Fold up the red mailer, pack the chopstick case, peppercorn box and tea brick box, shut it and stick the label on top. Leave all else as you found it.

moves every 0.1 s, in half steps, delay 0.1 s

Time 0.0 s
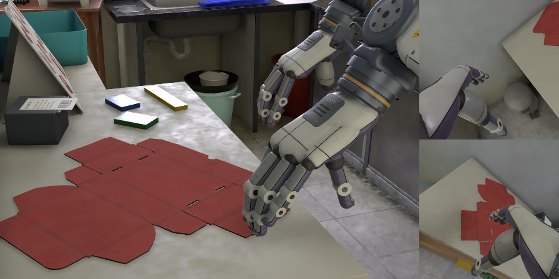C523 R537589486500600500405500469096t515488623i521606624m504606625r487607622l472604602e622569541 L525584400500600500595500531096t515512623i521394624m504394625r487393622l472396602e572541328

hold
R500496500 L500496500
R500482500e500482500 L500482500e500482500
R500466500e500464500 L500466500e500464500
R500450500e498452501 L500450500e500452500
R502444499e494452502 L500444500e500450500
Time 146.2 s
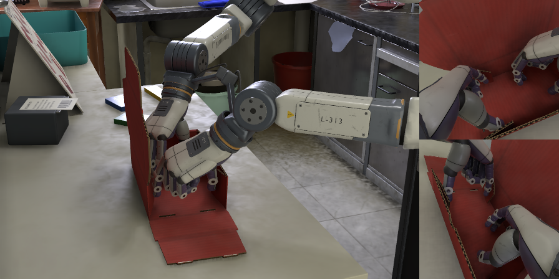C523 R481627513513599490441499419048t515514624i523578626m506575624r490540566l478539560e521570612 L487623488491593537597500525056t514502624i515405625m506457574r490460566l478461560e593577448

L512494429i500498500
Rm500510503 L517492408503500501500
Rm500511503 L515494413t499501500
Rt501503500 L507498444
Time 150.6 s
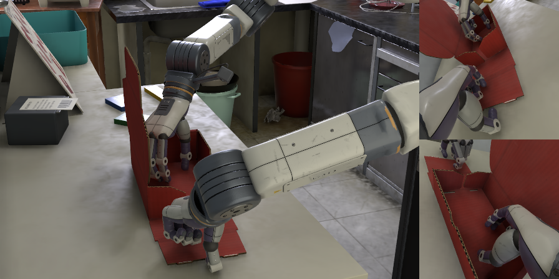C523 R481627513512599488441498419049t515516624i523578626m506580625r490540566l478539560e521571613 L495632448497599510541511410031t516484607i516421607m506457574r490460566l478461559e577559432

Rt502499501m500516504 L493510515
L495506508513500501500
L495502504530500506500
Rm500516503 L497496499541500508500
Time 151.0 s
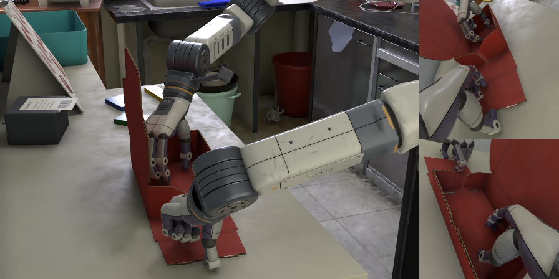C523 R481627513511599488441497419049t515515625i523578626m506579626r490540566l478539560e521571613 L495632450497599512542512410032t515486607i516421607m506457574r490460566l478461559e577559433

L497492499544500509500t501499500
L496482500544500509500
L494470502540500511500
Rt502500500 L493462509535498513500t502498499
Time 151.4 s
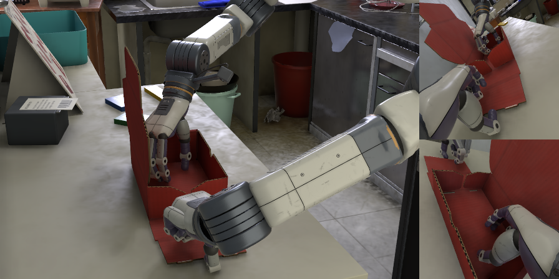C523 R481627513512599488441497419049t515515625i523578626m506579626r490540566l478539560e521571613 L495629450491593535540535416032t515486608i516421607m506457574r490460566l478461559e573562436

Rm500516503 L492458518532496516500t502497499e515508499
L490460525530494517500
L488464532528492517500t502496499
L487470539525492516500
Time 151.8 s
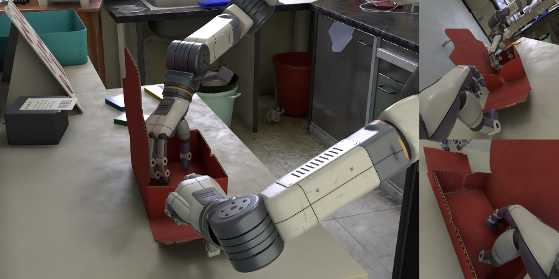C523 R481627513512599489441497419049t515515625i523578626m506579625r490540566l478539560e521571613 L494619452480581555537559428032t515485607i516421607m506457574r490460566l478461559e575562436

L486482543520492514500
Rt502501500 L486500537512492510500
L489516528505494507500t500502500
Rm500515503 L488504526500496504500t500504501
